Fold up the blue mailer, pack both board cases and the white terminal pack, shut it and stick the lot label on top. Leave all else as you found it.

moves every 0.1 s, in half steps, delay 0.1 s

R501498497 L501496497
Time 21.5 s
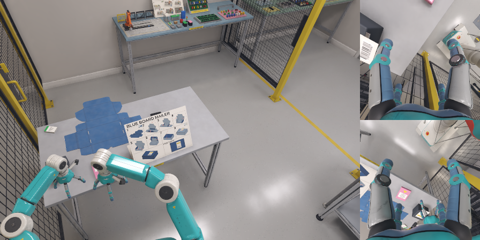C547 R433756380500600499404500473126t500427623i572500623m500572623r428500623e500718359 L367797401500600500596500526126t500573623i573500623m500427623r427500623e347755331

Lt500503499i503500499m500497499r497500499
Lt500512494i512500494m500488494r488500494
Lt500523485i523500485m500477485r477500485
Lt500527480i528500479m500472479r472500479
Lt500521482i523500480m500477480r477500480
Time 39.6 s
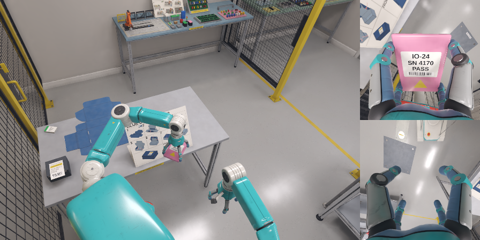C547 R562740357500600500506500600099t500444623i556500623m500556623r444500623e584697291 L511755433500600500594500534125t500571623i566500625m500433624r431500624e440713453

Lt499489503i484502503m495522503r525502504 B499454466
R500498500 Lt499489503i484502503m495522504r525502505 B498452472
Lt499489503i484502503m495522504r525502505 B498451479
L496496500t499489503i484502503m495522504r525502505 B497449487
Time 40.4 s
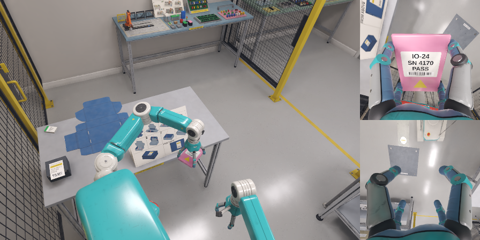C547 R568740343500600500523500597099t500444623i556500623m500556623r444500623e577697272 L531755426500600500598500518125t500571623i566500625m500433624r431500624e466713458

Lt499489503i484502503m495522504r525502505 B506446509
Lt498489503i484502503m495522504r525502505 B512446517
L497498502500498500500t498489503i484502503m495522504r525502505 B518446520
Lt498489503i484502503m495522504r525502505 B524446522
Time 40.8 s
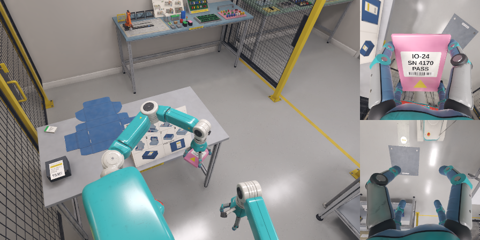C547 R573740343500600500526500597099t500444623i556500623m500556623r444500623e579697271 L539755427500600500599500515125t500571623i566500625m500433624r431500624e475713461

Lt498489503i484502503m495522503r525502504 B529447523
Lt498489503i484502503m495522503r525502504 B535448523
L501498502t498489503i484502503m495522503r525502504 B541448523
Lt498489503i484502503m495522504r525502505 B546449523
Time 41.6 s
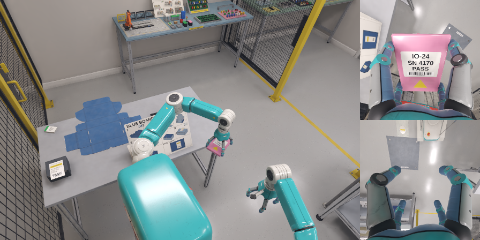C547 R606740362500600500526500596099t500444623i556500623m500556623r444500623e611697289 L572755446500600500599500515125t500571623i566500625m500433624r431500624e507713479

Lt498489503i484502503m495522503r525502504 B565455524
Lt498489503i485501503m495522503r525502504 B567456524
Lt498489503i485501503m495522504r525502505 B569458524
Lt498489503i485501503m495522504r525501505 B571459525
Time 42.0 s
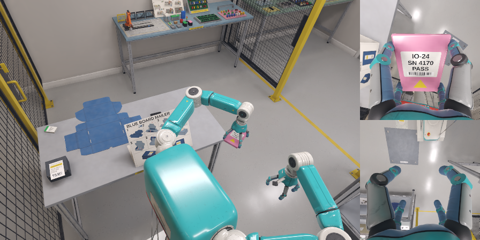C547 R633740377500600500527501596099t500444623i556500623m500556623r444500623e636697304 L599755462500600499599500515125t500571623i566500625m500433624r431500624e532713494

Lt498489503i485501503m495522504r525501505 B572461527
Lt498489503i485501503m495522504r525501505 B573462527
Lt498489503i485501503m495522503r525501504 B572464527
R492496514 Lt498489503i485501503m495522503r525501504 B571465527
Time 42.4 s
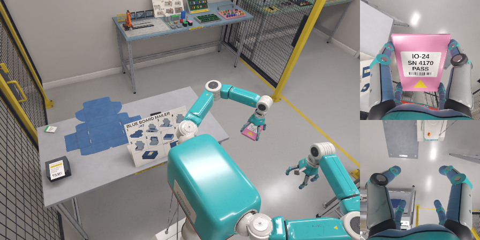C547 R662740391500600500527500596099t500444623i556500623m500556623r444500623e663697317 L627755475500600500599500514125t500571623i566500625m500433624r431500624e561713509

Lt498489503i485501503m495522503r525501504 B572467528
L471482477t498489503i485501503m495522504r525501505 B569468528
R462482485503498496500 Lt498489503i485501503m495522504r525501505 B567469528
R486494508 Lt498489503i485501503m495522504r525501505 B563471527
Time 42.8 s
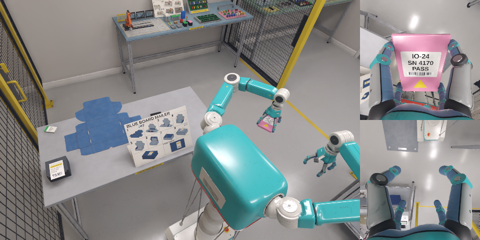C547 R687740407500600500526500596099t500444623i556500623m500556623r444500623e690696333 L653754491501600500599499515125t500571623i566500625m500433624r431500624e585712526

Lt498489503i485501503m495522504r525501505 B561472528
Lt498489503i485501503m495522504r525501505 B559473528
Lt498489503i485501503m495522503r525501504 B555474528
L492496502t498489503i485501503m495522503r525501504 B551476528
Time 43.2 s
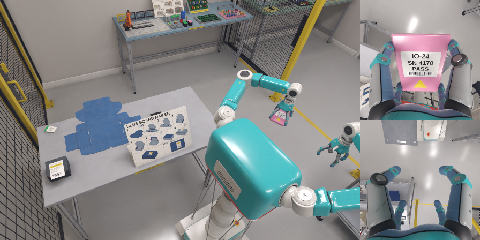C547 R712741422500600500526500597099t500444623i556500623m500556623r444500623e714697348 L678756506500600500599500515125t500571623i566500625m500433624r431500624e610713539

Lt498489503i485501503m495522503r525501504 B546476528
Lt498489503i485501503m495522504r525501505 B541477527
Lt498489503i485501503m495522504r525501505 B537478527
Lt498489503i485501503m495522504r525501505 B531479527
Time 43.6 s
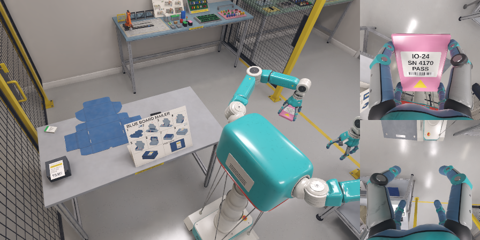C547 R728740432500600500526500597099t500444623i556500623m500556623r444500623e733697359 L694755516500600500599500515125t500571623i566500625m500433624r431500624e629713549

Lt498489503i485501503m495522504r525501505 B525479527
Lt498489503i485501503m495522504r526501505 B520480527
Lt498489503i485501503m494522503r526501504 B514480527
Lt498489503i485501503m494522503r526501504 B508480527
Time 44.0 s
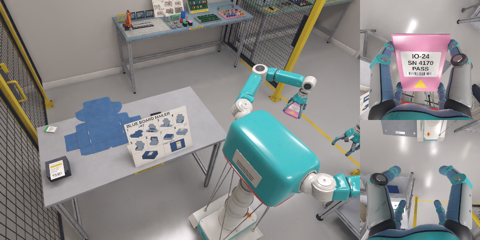C547 R737740437500600500526500597099t500444623i556500623m500556623r444500623e743697365 L703755521500600500599500515125t500571623i566500625m500433624r431500624e639713555

Lt498489503i485501503m494522503r525501504
Lt498489503i485501503m494522504r525501505
Lt498489503i485501503m494522504r525501505
Lt498489503i485501503m494522504r525501505
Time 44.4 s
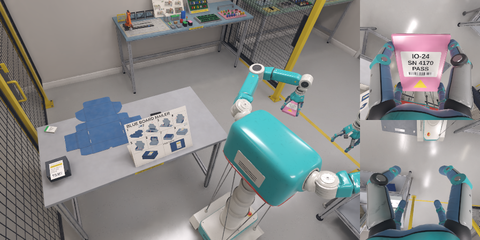C547 R737740443500600500521500598099t500444623i556500623m500556623r444500623e748697372 L699755525500600500598500520125t500571623i566500625m500433624r431500624e635713556

Lt498489503i485501503m494522504r526501505
Lt498489503i485501503m494522504r526501505
Lt498489503i485501503m494522503r526501504
Lt498489503i485501503m494522503r525501504
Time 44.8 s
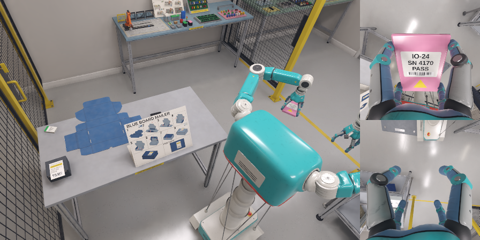C547 R738740443500600500521500598099t500444623i556500623m500556623r444500623e748697372 L700755525500600500598500520125t500571623i566500625m500433624r431500624e635713556

Lt498489503i485501503m494522503r525501504
Lt498489503i485501503m494522504r525501505
Lt498489503i485501503m494522504r525501505 B501500500
Lt498489503i485501503m494522504r525501505 B510500500
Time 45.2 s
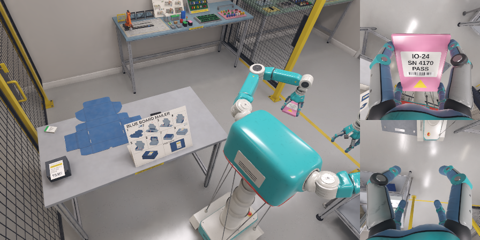C547 R738740443500600500521500598099t500444623i556500623m500556623r444500623e748697372 L700755525500600500598500520125t500571623i566500625m500433624r431500624e635713556

Lt498489503i486501503m494522504r526501505 B524500500
Lt498489503i486501503m494523504r526501505 B538500503
Lt498489503i486501503m494523504r526501505 B547501510
Lt498489503i485501503m494523503r525501504 B549502510
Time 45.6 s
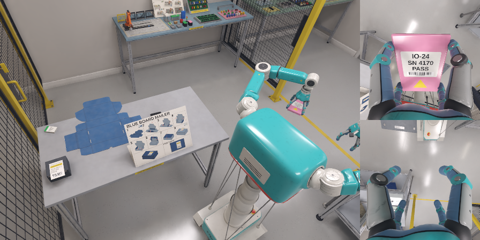C547 R749740447500600500523500597099t500444623i556500623m500556623r444500623e756697375 L712755530500600500598500518125t500571623i566500625m500433624r431500624e646713561

Lt498489503i485501503m494523503r525501504 B545502510
Lt498489503i485501503m494523503r525501504 B535502507
Lt498489503i486501503m494522504r525501505 B521502504
Lt498489503i486501503m494522504r525501505 B510503504
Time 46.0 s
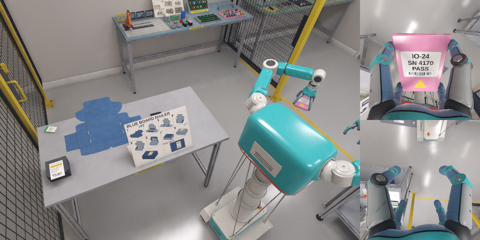C547 R764740458500600500521500598099t500444623i556500623m500556623r444500623e772697386 L725756541500600500598500520125t500571623i566500625m500433624r431500624e659713571

Lt498489503i486501503m494522504r525501505 B507503507
Lt498489503i486501503m494523504r526501505 B510503513
Lt498489503i486501503m494523504r526501505 B515504520
Lt498489503i486501503m494523503r525501504 B520504527
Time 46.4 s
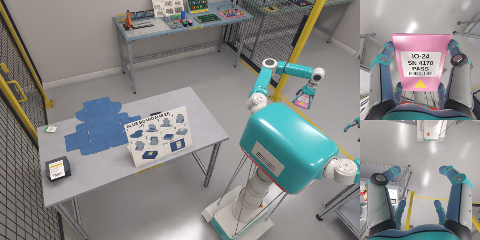C547 R766740463500600500517500598099t500444623i556500623m500556623r444500623e778697391 L724755544500600500597500523125t500571623i566500625m500433624r431500624e660713573

R500498504 Lt498489503i486501503m494523503r525501504 B525505530
Lt498489503i486501503m494523503r525501504 B530506532
L497496499t498489503i486501503m494522504r525501505 B534508535
Lt498489503i486501503m494522504r525501505 B539510538
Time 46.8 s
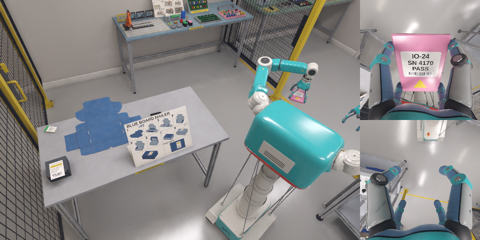C547 R773740485500600500504500600099t500444623i556500623m500556623r444500623e792697412 L721756560500600500593500536125t500571623i567500625m500433624r431500624e652713578

Lt498489503i486501503m494522504r525501505 B543512539
Lt498489503i486501503m494523504r525501505 B547515541
Lt498489503i486501503m494523504r526501505 B551517546
R500500500 Lt498489503i486501503m494523503r526501504 B555519552
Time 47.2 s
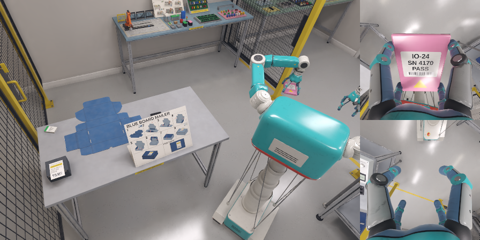C547 R778740515500600500485500599099t500444623i556500623m500556623r444500623e810697446 L713755579500600500585500553125t500571623i567500625m500433624r431500624e642713584

Lt498489503i486501503m494523503r526501504 B558522555
Lt498489503i486501503m494523503r525501504 B562524555
L503504510t498489503i486501503m494523504r525501505 B563526560
L499502507t498489503i486501503m494523504r525501505 B564525567
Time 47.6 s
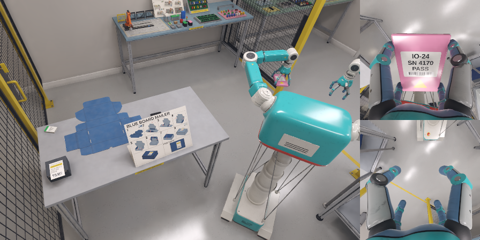C547 R778740554500600500464500593099t500444623i556500623m500556623r444500623e824697494 L700755602500600500571500570125t500571623i567500625m500433624r431500624e631713592

Lt498489503i486501503m494523504r525501505 B564527565
Lt498489503i486501503m494523504r525501505 B565530560
Lt498489503i486501503m494523504r526501505 B564532560
Lt498489503i486501503m494523503r526501504 B563533562
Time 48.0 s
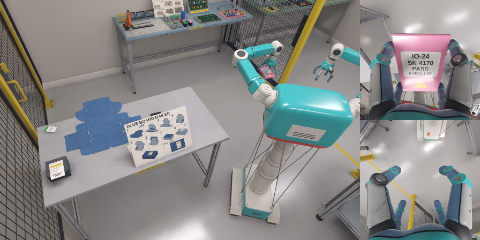C547 R767740597500600500442500581099t500444623i556500623m500556623r444500623e827697551 L680755624500600500551500586125t500571623i567500625m500433624r431500624e615713597

Lt498489503i486501503m494523503r526501504 B561535561
Lt498489503i486501503m494523503r525501504 B560537556
Lt498489503i486501503m494523504r525501505 B557539552
Lt498489503i486501503m494523504r525501505 B554540550
